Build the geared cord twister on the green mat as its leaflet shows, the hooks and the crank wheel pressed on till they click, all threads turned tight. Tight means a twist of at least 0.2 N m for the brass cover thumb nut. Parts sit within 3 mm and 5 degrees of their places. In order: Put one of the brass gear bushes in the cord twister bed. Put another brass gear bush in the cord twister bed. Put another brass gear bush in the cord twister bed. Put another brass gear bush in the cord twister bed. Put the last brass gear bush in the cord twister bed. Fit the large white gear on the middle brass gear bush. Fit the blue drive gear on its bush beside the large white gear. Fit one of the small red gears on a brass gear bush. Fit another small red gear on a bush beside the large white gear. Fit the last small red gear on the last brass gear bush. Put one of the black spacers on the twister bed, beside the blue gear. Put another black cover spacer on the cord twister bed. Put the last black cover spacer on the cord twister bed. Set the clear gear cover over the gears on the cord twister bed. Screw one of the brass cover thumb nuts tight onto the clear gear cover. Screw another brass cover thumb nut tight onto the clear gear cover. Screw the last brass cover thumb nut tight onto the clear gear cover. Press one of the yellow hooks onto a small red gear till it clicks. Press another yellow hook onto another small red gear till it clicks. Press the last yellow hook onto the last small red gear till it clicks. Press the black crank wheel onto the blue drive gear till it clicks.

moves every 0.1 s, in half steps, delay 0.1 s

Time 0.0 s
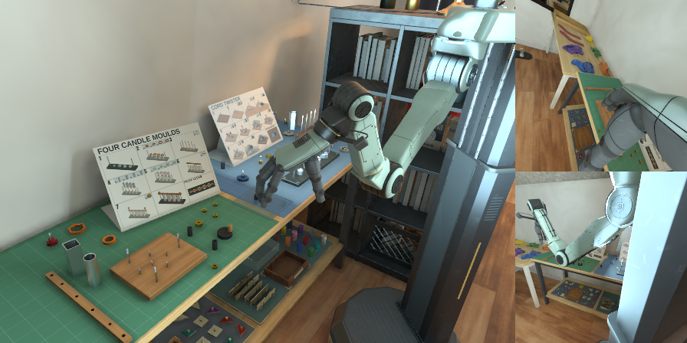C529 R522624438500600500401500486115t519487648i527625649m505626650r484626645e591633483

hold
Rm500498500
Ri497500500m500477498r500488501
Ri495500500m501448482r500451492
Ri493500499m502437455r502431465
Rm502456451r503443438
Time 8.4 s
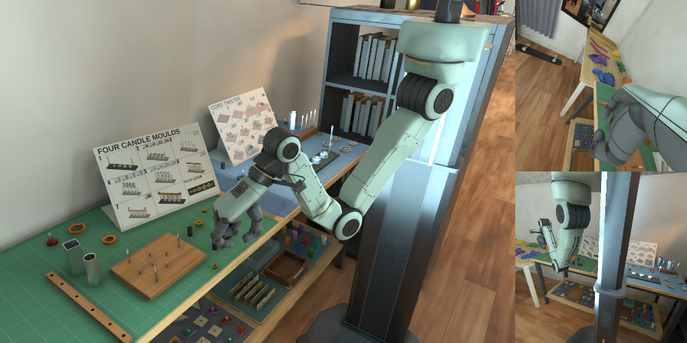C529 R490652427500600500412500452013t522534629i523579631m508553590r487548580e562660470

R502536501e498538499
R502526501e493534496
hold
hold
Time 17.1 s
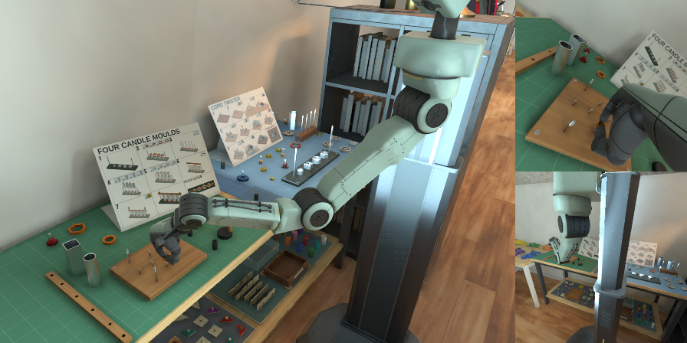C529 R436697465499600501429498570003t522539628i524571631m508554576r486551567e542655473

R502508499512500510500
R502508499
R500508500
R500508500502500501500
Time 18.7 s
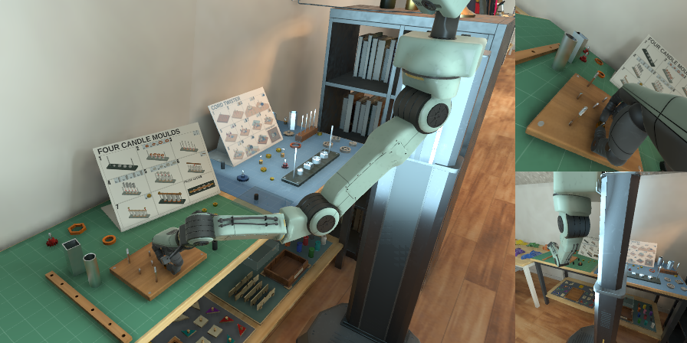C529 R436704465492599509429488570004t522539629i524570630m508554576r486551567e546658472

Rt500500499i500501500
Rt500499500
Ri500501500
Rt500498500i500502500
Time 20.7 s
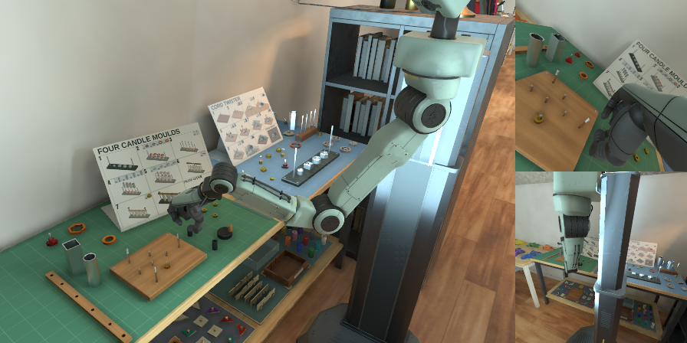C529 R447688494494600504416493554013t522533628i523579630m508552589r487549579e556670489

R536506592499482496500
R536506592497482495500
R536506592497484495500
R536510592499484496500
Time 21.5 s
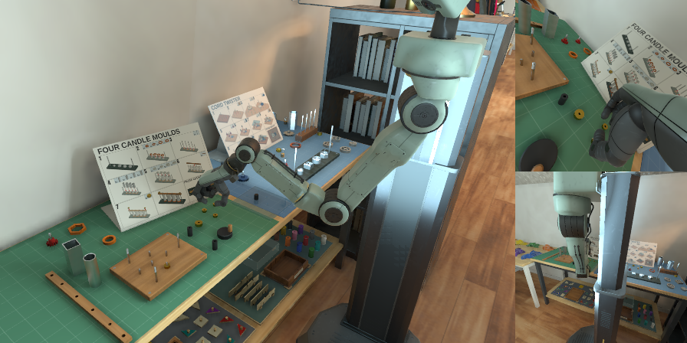C529 R463693534499600500404499528013t522533628i523579630m508552589r487549579e568676509

R506540514
R501522502
R500506500
hold
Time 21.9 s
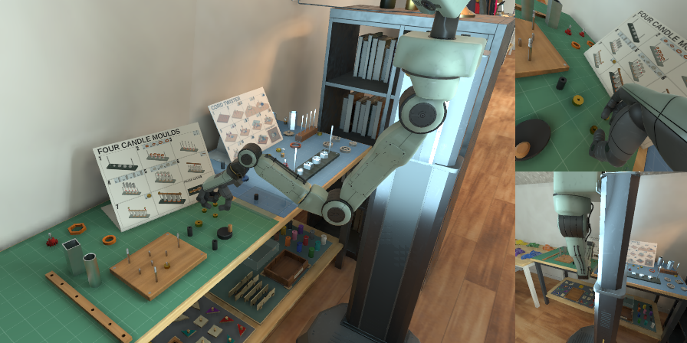C529 R465701538500600499403500525013t522533628i523579630m508552589r487549579e571677511

hold
R499514502
R498526501502502501500
R499530502
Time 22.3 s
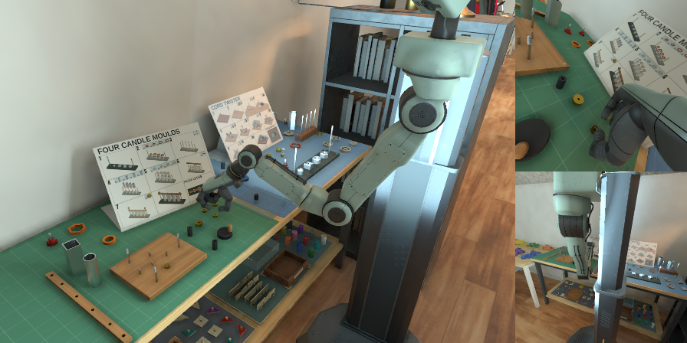C529 R465703539500600500403500525013t522533628i523579630m508552589r487549579e571677511

R500528500
R500524500
R501518498
R500512500
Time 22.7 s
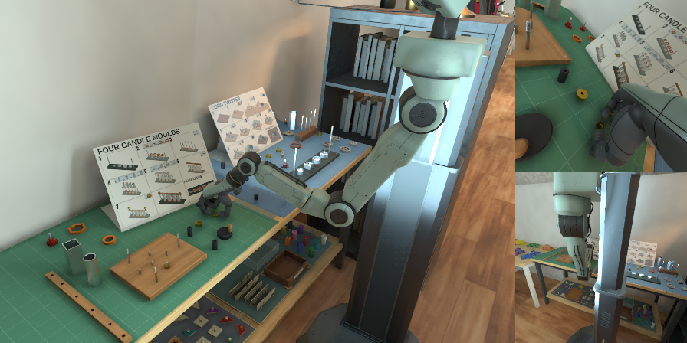C529 R465709539500600500403500526013t522533628i523579630m508552589r487549579e573678510

R500508500
hold
Ri500501501
hold
Rt500500501
Rt500501500i500500501
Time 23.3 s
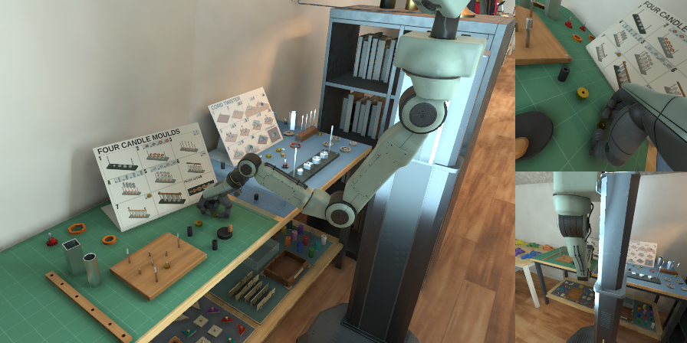C529 R464710539499600500403499526012t522534628i524579630m508552589r487549579e573678510

Rt500505500i500496501
hold
Ri500496500
Ri501496501
Rt500501500
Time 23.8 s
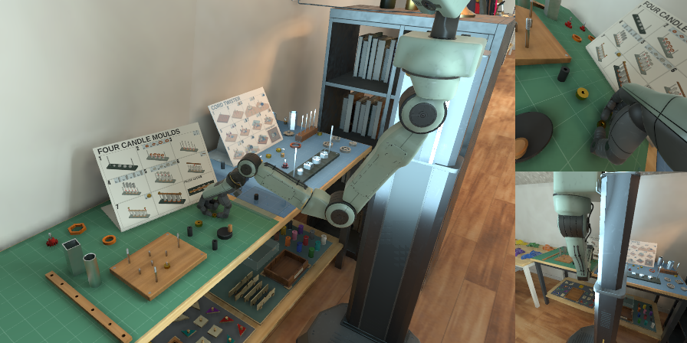C529 R464710539499600500403499526006t523538628i524575630m508552589r487549579e573678510

Rt499502500i500496501
Rt500499500i499500500
Rt500501499i500498499m500500498r500500498
Rt501504498i501496498m500500496r500500496
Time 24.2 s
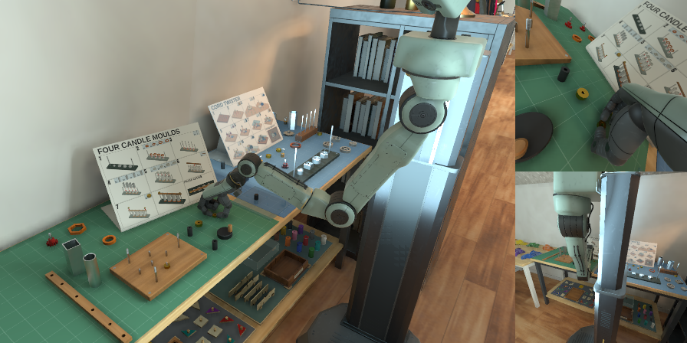C529 R464710539499600500403499526005t522538628i524572630m508552589r487549579e573678510

Rt501505498
R502500499t501506498i501495499m500500496r500500497
R501496498m500500496r500500497
R500490500i501494498m500500496r500500497
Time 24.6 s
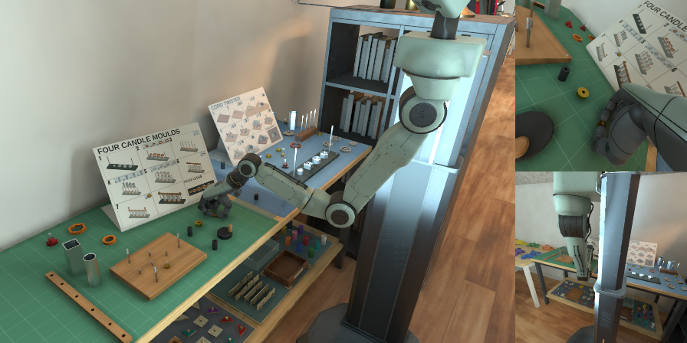C529 R465710539499600500403499526003t522540628i525571630m508552584r487549575e573679510

R500480500t501506498m500500496r500501497
R495466496m500500496r500501497
R487456488500502500500
R468452468501506498500i501494498m500501497r500501497
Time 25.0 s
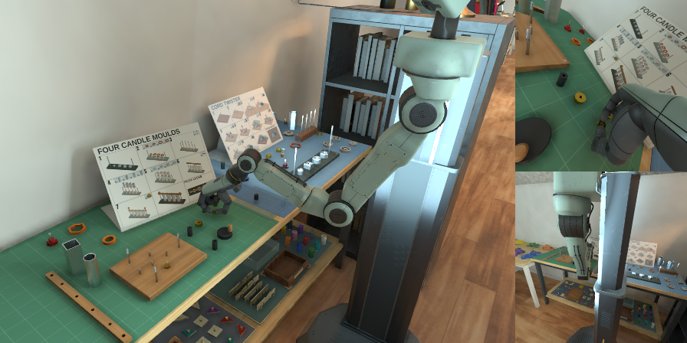C529 R464704538499600500403499526002t522540628i525571630m508552579r487550571e572678510

R446454449501510498500
R435460437500512500500
R434466435500512500500t501507498i501493497m500501499r500501499
R435468431500512500500
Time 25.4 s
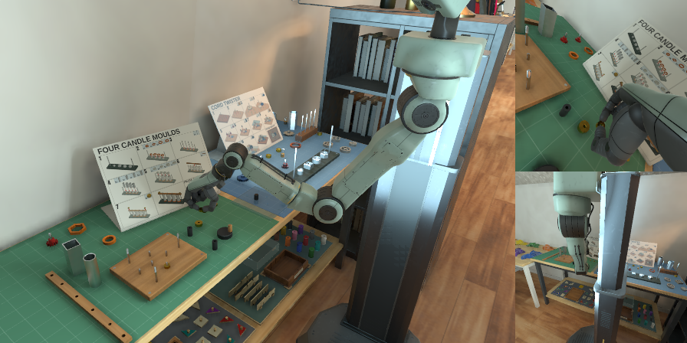C529 R452695526500600500406500534003t523540628i525570631m508553576r487551568e561673507

R437470430500514500500
R443474425500514500500
R446478420499512502500
R453482413501512502500
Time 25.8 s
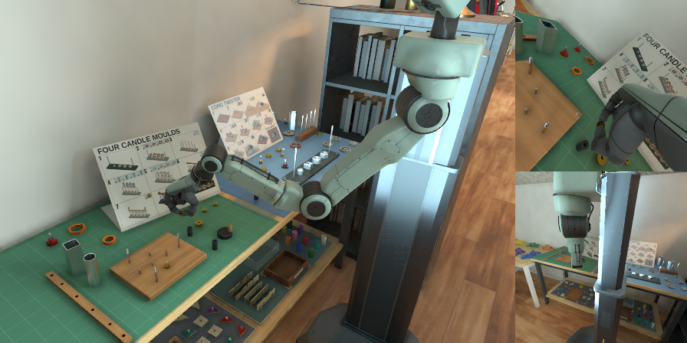C529 R438689510501600500410501543003t523540629i525570631m508554576r486551568e548664500

R458484409501512502500
R467490407499512502500
R473496407500512500500
R476504405500512500500
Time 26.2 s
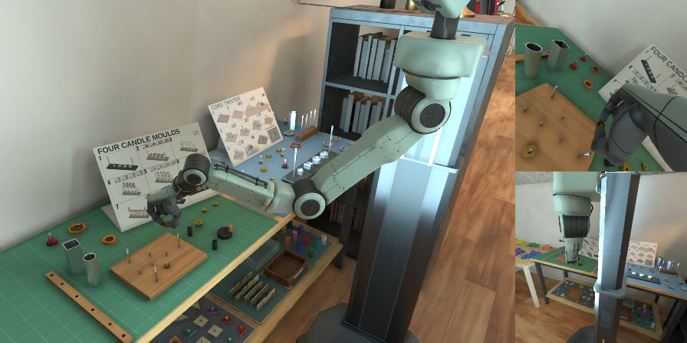C529 R429686490500600500415500552003t523540629i525570631m508554576r486551568e540656489

R478510406499512502500
R483524416499512502500
R486538433500510500500
R493542460
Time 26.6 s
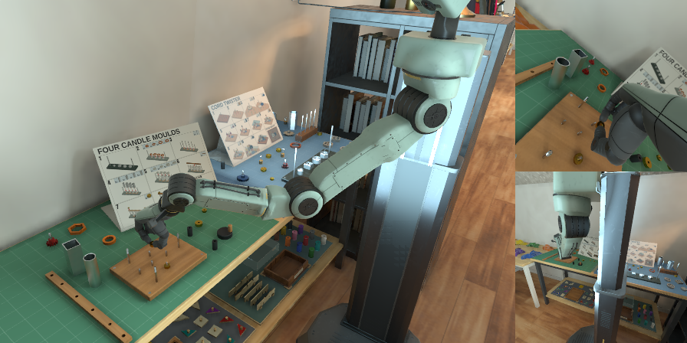C529 R425690470500600500420500560003t523540629i525570631m508554576r486551568e534648478

R496536484499500502500
R501522498
hold
R499500502
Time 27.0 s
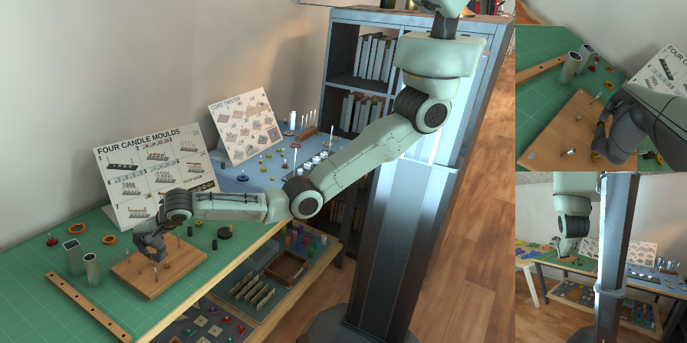C529 R424697467500600500420500561003t523540629i525570631m508554576r486551568e534646474

hold
hold
R500502500495500496500
R502504501490500491500
R501504502489500488500
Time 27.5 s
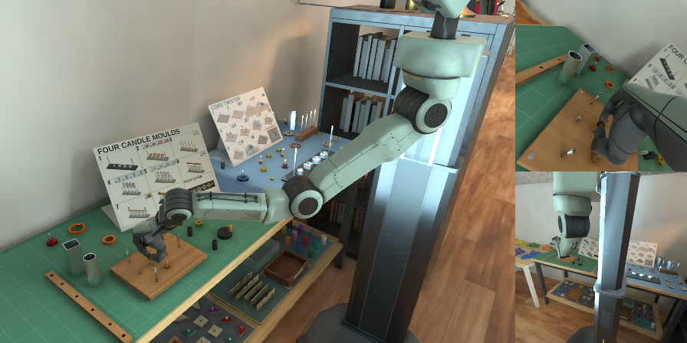C529 R424697467501600499420502560003t523540629i525570631m508554576r486551568e533645475

R501506502490500491500
R502506501493500494500
R502508501
R500506500
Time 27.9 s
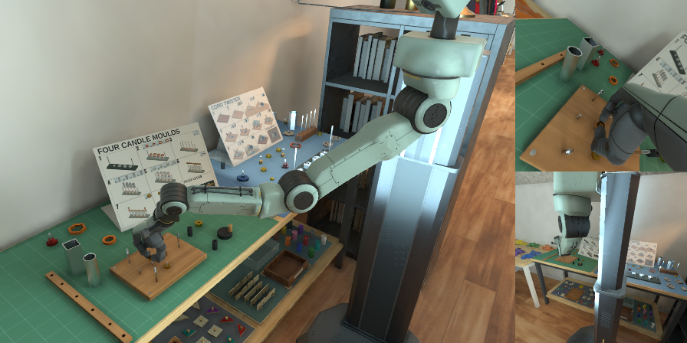C529 R425699467508599492421511560003t523540629i525570631m508554576r486551568e530642477

R500506500
R500506500
R500508500
R500516500
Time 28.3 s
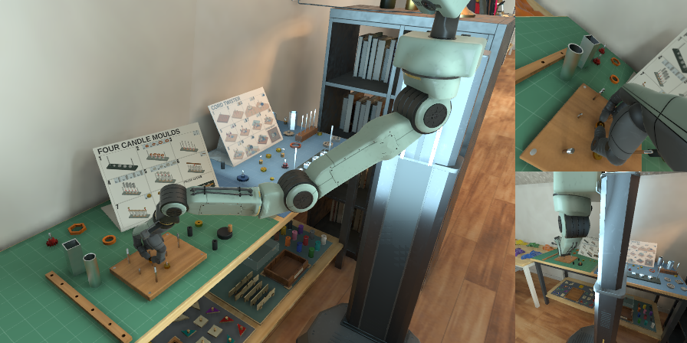C529 R425700467508599492421512560003t523540629i525570631m508554576r486551568e530642477

R500522500
R500518500
R500510500
hold
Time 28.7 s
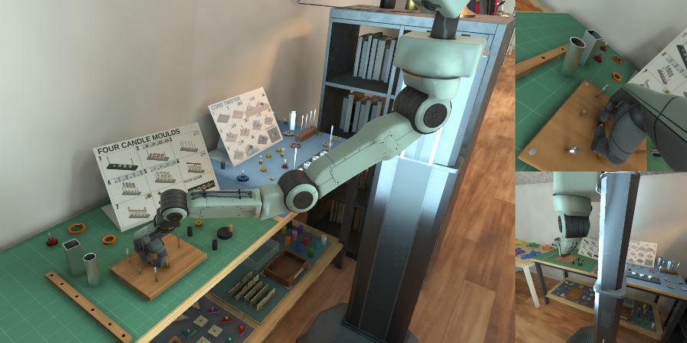C529 R425704467508599492421512560003t523540629i525570631m508554576r486551568e530642477

hold
Rt500503498i500497498
Rt499500500i500499500
Rt500499500i500501500
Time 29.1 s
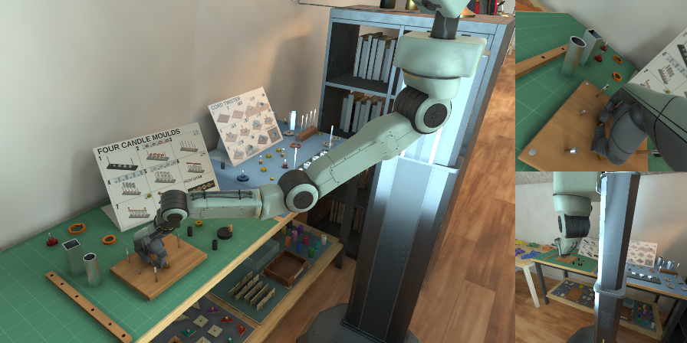C529 R425704467508599492421512560003t523539629i525570631m508554576r486551568e530642477

hold
Rt500498500i500502500
Rt500498500i500502500
Rt500495500i499505500m500500501r500500501
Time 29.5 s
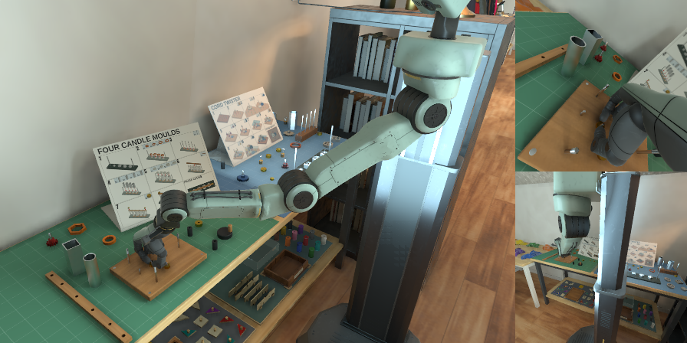C529 R425704467508599492421512560005t523538629i525571631m508554576r486551568e530642477

Rt500495500i499507500m500500503r500498505
Rt500497500m500498510r500499506
Rm500499509r500499507
R499492504m500500513r500499506
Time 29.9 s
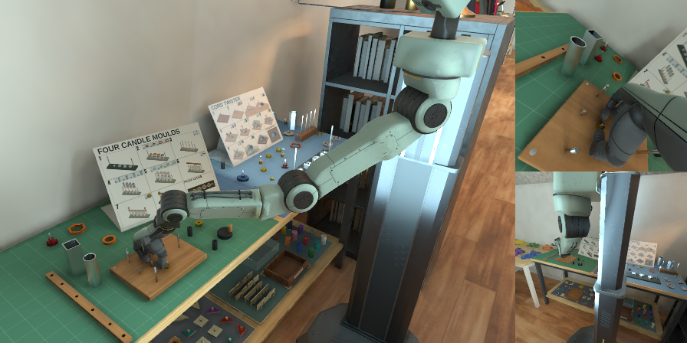C529 R425704467508599492421511560013t522533629i524578631m508553580r487550572e530642477

R498472506m500501511r500498505
R495456524499500502500m500501506r500499503
R492452556501500502500m500500499
R492460583m500500496
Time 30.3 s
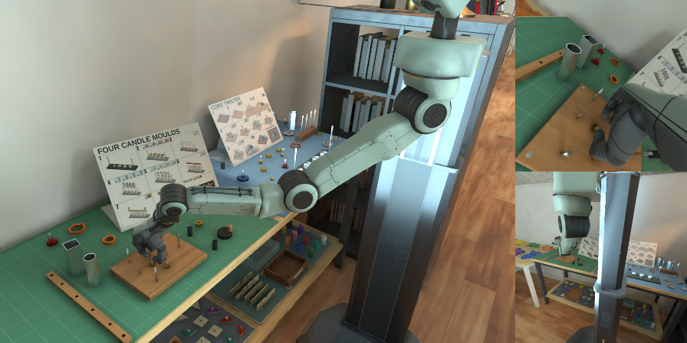C529 R424699469507599492421511560013t522533629i524579631m508553594r487548579e531643478

R495470594502500501500
R509480598503500503500
R524486597503500503500
R535492594503500503500
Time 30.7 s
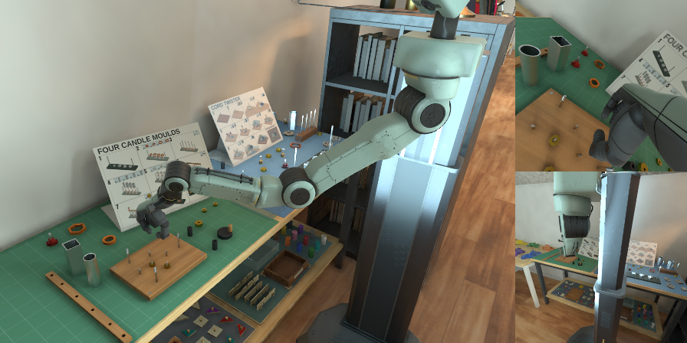C529 R423692489506600494420508560013t522533629i524579631m508553590r487548579e532646488

R541494593503500503500
R546498591504500501500
R549500587504502501500
R551500588504502501500
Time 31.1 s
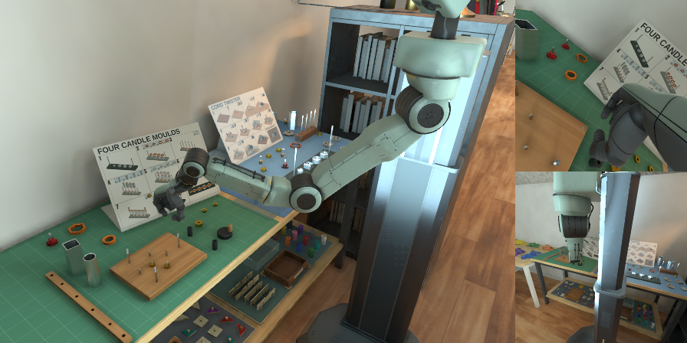C529 R432690510503600496420505560013t522533629i524579631m508553590r487548579e540656497

R554500587504500501500
R556502587
R554508587501500502500
R549518581503500503500
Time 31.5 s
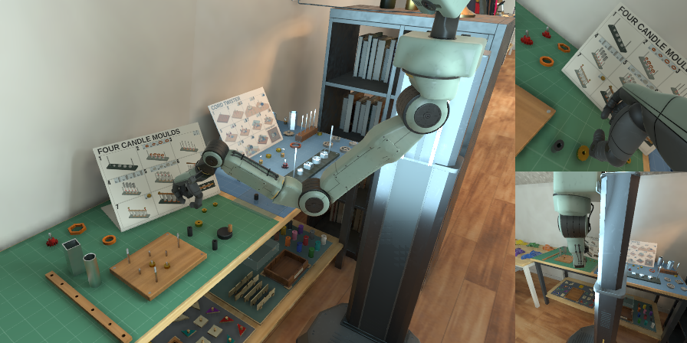C529 R444690530501600498420502561013t522533629i524579631m508553590r487548579e549665505

R542532569
R530542548502500501500
R515544525
R506532508
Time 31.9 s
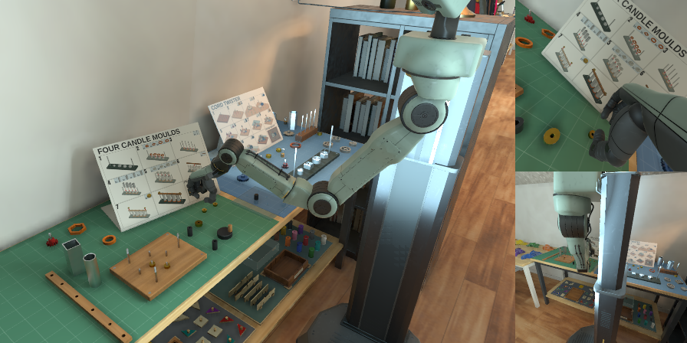C529 R453696545499600499420500560013t522533629i524579631m508553590r487548579e558670511

R502514501
hold
hold
hold
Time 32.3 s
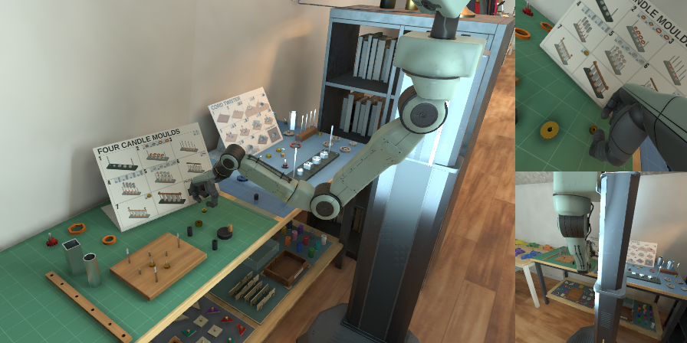C529 R454701546499600500420500560013t522533629i524579631m508553590r487548579e560671511

R498514501
R496528501
R498532501
R500528500
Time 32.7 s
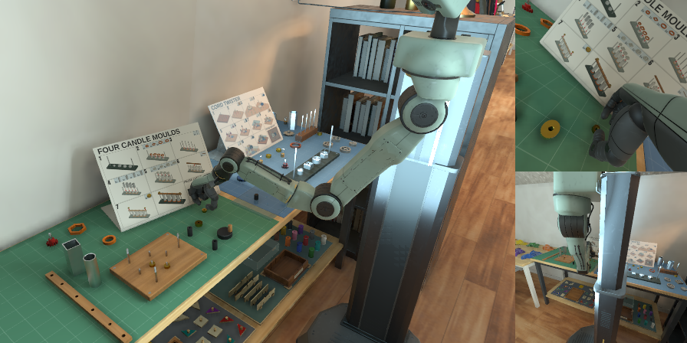C529 R454705546500600500420500560013t522533629i524579631m508553590r487548579e560672511

R500522500
R500516500
R500512500
R500508500
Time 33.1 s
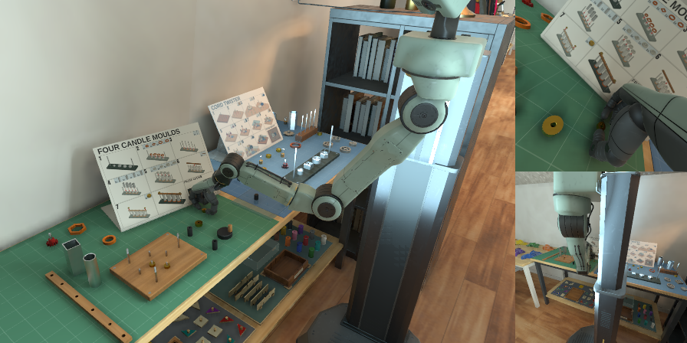C529 R454709547500600500420500560013t522533629i524579631m508553590r487548579e561672510

R501506498501500498500
Ri499501500
hold
Ri499501501
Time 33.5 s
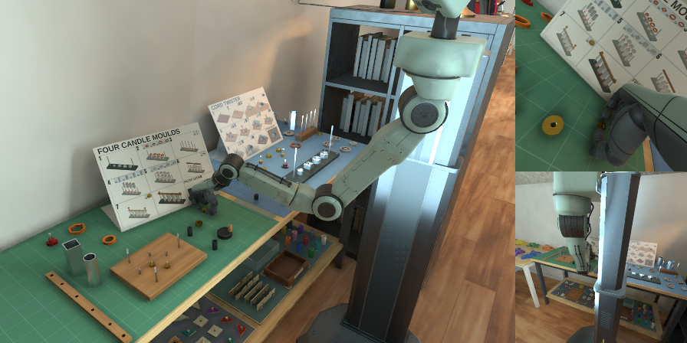C529 R453710547500600500420500561013t522533629i523579630m508553590r487548579e561672510

Rt500502500i500499501
Rt500505500i500496501
hold
Ri500496501
R502506499i500496501
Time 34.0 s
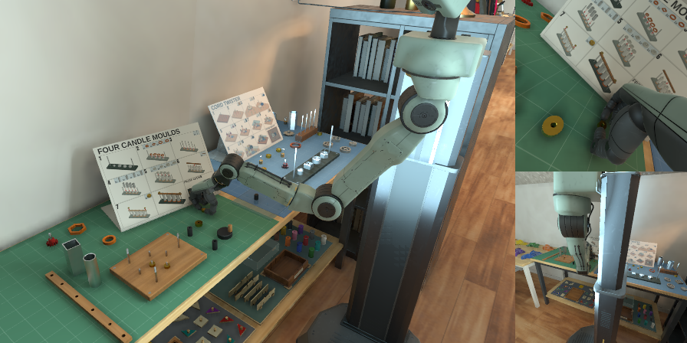C529 R453710547500600500420500561007t522538629i524575630m508553590r487548579e561672510

Rt500501500i501496501
Rt500502500i501495501
Rt500499500i500499500
R502506499t500501498i500498499m500500498r500500499
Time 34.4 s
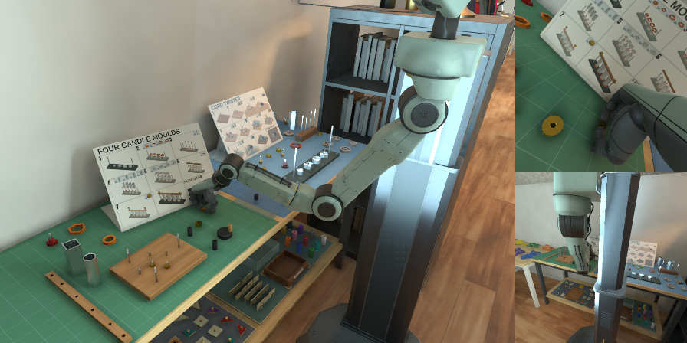C529 R453709547500600500420499561004t522539629i525571631m508553590r487548579e561672510

Rt501504497i501497498m500499496r500500496
Rt501505497i501496498
R502500499t501506498i501495498m500500496r500500496
R502496499m500500496r500500497
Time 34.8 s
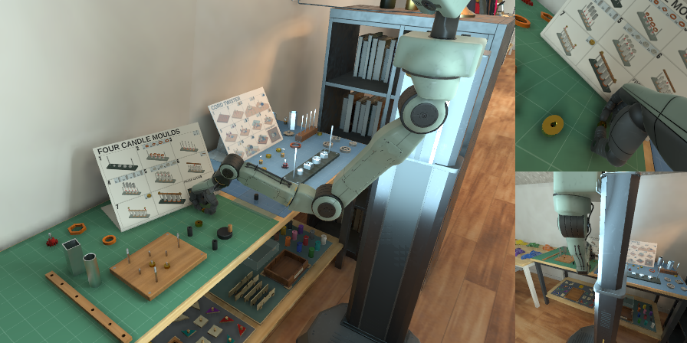C529 R454710547500600500420500561003t522539627i525571629m508552586r487548576e561672510

R500490500t500504499i500495499m500500496r500500497
R498480499t500502500i500497500m500500496r500501497
R495466494i500498500m500500496r500501497
R487456486500498500500i500498499m500501498r500501498
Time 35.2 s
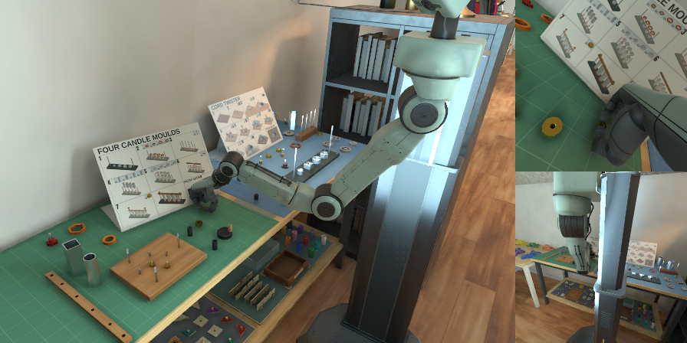C529 R453707546500600500420500560003t522539628i524571631m508552580r487549572e561672510

R465456465500494500500t500503499i500497498r500501499
R444462442500492500500r500501500
R433468430500492500500
R432474426500490500500t501504499
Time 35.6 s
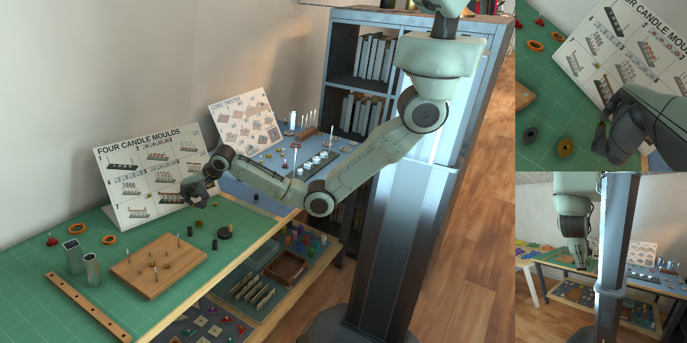C529 R444698537500600500418500557003t522539628i524571630m508553579r487550570e554668509

R437476423500490500500i501496499
R442478420500490500500t501505498m500500499r500500499
R448482416499490502500i501495498m500501498r500501498
R455486412499490502500t501506498i501494497m500501498
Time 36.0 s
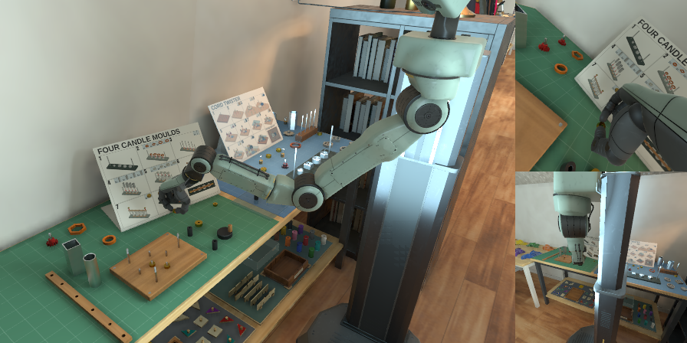C529 R430693520501600501414500550003t522539629i525571631m508553578r487551570e542659503

R463490406499492502500t501507497m500500498r500501498
R470492402499492502500i501493496
R479496400500490500500m500500499
R485500402500490500500
